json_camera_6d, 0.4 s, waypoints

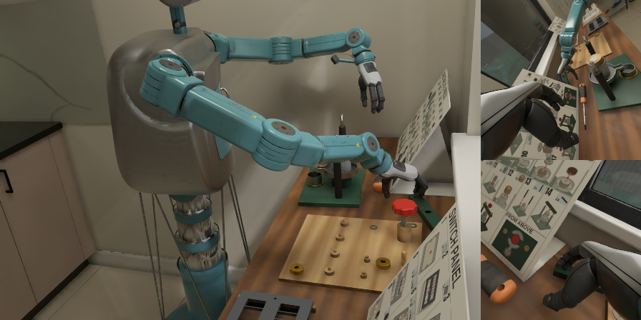R 451 93 1318, 20 73 66, 97 -8 -21, 62, tips 15 8 124, 24 85 126, 7 85 125. L 417 -174 1515, 12 91 39, -23 -35 91, 58, tips 15 -10 125, 24 -83 125, 7 -83 126. Base. Camera 680, -12 -91 -39
{"right": {"position": [0.451, 0.093, 1.318], "rotation": [0.106, -0.683, 0.722, 0.974, -0.076, -0.215], "gripper": 0.062, "thumb": [0.015, 0.008, 0.124], "index": [0.024, 0.085, 0.126], "middle": [0.007, 0.085, 0.125]}, "left": {"position": [0.417, -0.174, 1.515], "rotation": [-0.965, 0.200, -0.168, -0.231, -0.351, 0.907], "gripper": 0.058, "thumb": [0.015, -0.010, 0.125], "index": [0.024, -0.083, 0.125], "middle": [0.007, -0.083, 0.126]}, "base": [0.000, 0.000, 0.000]}

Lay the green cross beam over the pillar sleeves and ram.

{"right": {"position": [0.448, 0.079, 1.313], "rotation": [0.097, -0.685, 0.722, 0.977, -0.074, -0.201], "gripper": 0.061, "thumb": [0.015, 0.008, 0.124], "index": [0.024, 0.085, 0.126], "middle": [0.008, 0.083, 0.125]}, "left": {"position": [0.417, -0.174, 1.515], "rotation": [-0.965, 0.200, -0.168, -0.231, -0.351, 0.908], "gripper": 0.058, "thumb": [0.015, -0.010, 0.125], "index": [0.024, -0.082, 0.125], "middle": [0.007, -0.083, 0.126]}, "base": [0.000, 0.000, 0.000]}
